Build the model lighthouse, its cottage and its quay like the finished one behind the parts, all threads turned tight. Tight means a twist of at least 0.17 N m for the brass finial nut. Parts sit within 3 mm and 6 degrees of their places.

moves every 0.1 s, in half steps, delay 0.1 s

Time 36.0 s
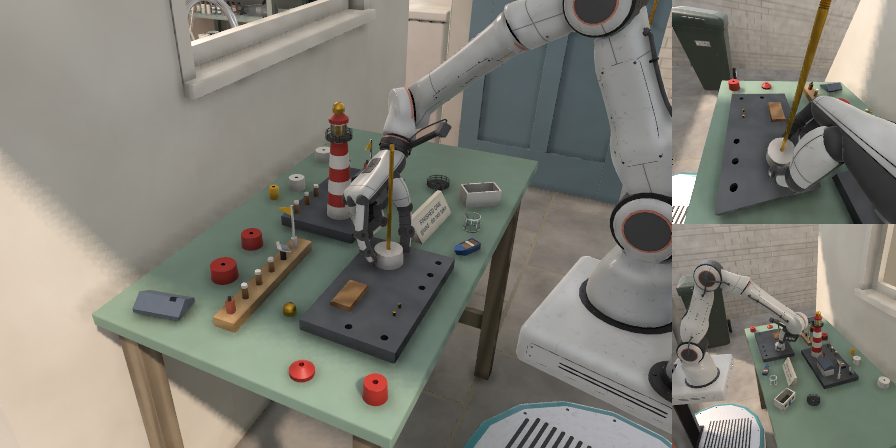C531 R523650483521591463414499448037t520528676i521608678m509563590r486560580l469559572e600535474

R490452519m500499510r500499506l501499505
R492456518m500500508r500500504l502497505
R496472511t500499500r500500503l501498504
Rr500500503l501498504
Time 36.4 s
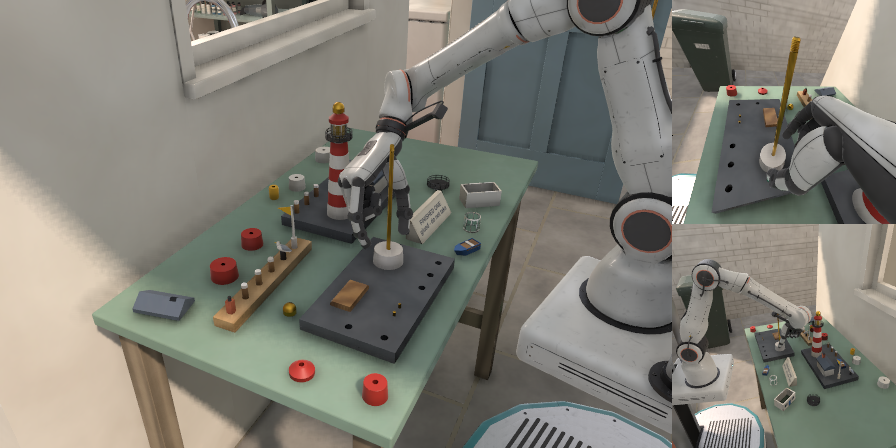C531 R521641487521591464414499448044t521522676i521612678m509561602r486558588l469556579e602534473

Rm500500501r500500503
Rm500500501r500500503l501501502
R500496500t500503500i500497500r500500503l500501502
R498474504504500505500t500509500i500491500
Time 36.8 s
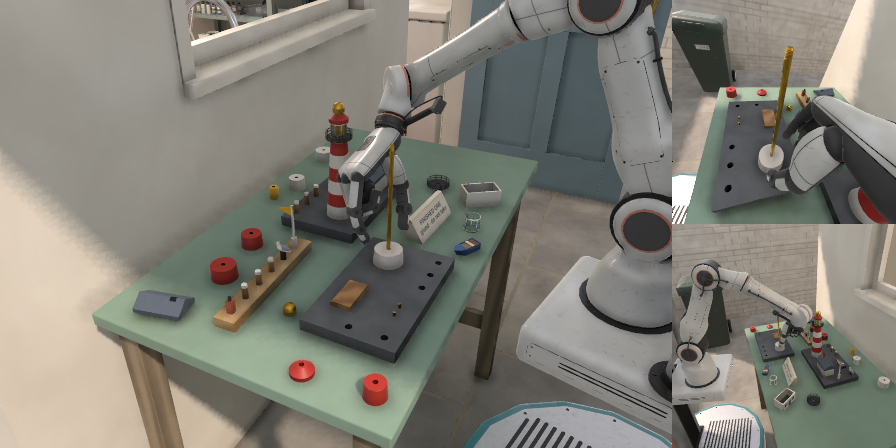C531 R521640487521591463414499448044t521521676i521612678m509562605r486557591l470554583e602534473

R498448510509500511500t500512500i500487500
R499420508512500516500t500501500i500498500
R497406503514500519500t501505499i501494499m500500498r500500499l501501499
R477406489516494518500t500502500i500496500m500500501r500500501l501500500
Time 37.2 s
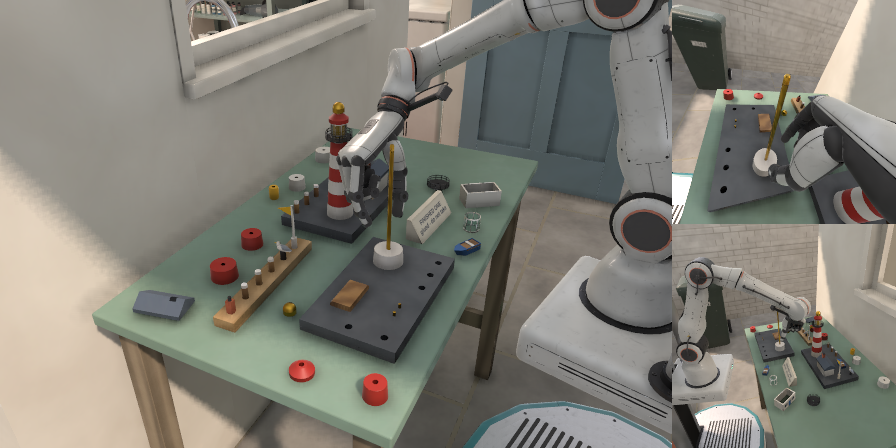C531 R520630489514594469414496448030t521530677i521603678m509562605r486557593l469555584e608531469

R454420472515486517500m500500501
R426446458512482514500t500503500r500500501
R412468452508480509500t500502500i500497499
R408488450513488499500t501506499i501492498m500500497r500500497l500501498
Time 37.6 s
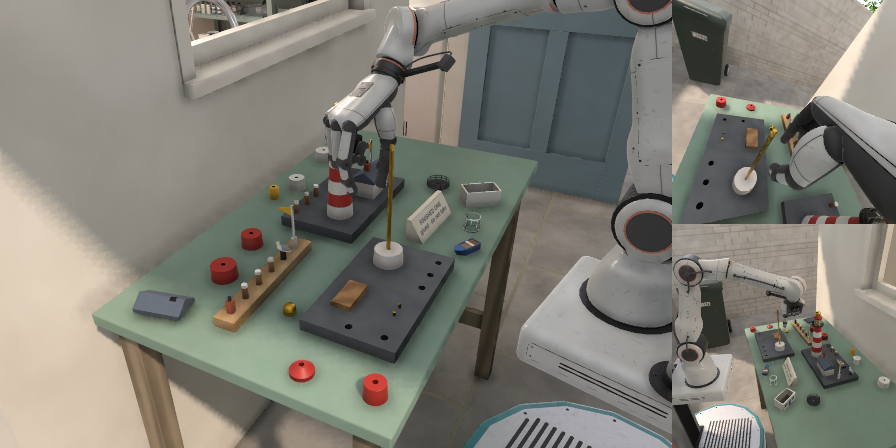C531 R510613485504598480420491441026t521533676i521599678m509561605r486557594l470555584e611529463

R414498453520498493500t500499500i500499499m500501500r499500500l500501500
R428500457523510490500t500502500i500497500m500500499r500500499l500500499
R444502467526520490500t500504499i500495499m500500497r500501497l500500497
R455504473526524493500t501508499i501492499m500500495r500500496l501501496
